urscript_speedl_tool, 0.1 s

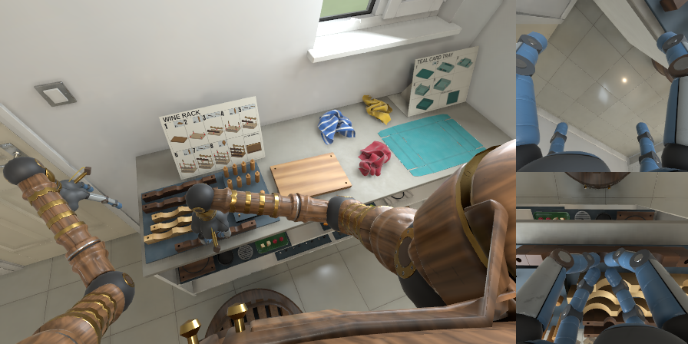R -159 869 305, 0 100 0, -90 0 44, 18, tips 0 -18 179, 18 0 179, 1 20 179, -17 0 179. L -638 817 357, 0 100 0, 95 0 30, 195, tips 0 110 179, 110 0 179, 0 -110 179, -110 0 179. Base. Head -18 56. Camera 940, 0 83 56, 100 0 0

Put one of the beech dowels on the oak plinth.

speedl(in_tool([-0.149, -0.096, -0.060, -0.01, 0.04, 0.05]), a=5) # right
rq_move(229) # right
set_thumb([0.000, 0.000, 0.000]) # right
set_index([0.000, 0.000, 0.000]) # right
set_middle([-0.007, -0.023, -0.005]) # right
set_ring([0.000, 0.000, 0.000]) # right
speedl(in_tool([0.000, 0.000, 0.000, 0.00, 0.00, 0.00]), a=5) # left
rq_move(0) # left
set_thumb([0.000, 0.000, 0.000]) # left
set_index([0.000, 0.000, 0.000]) # left
set_middle([0.000, 0.000, 0.000]) # left
set_ring([0.000, 0.000, 0.000]) # left
set_base([0.000, 0.000, 0.00])
set_head([0.00, 0.00])
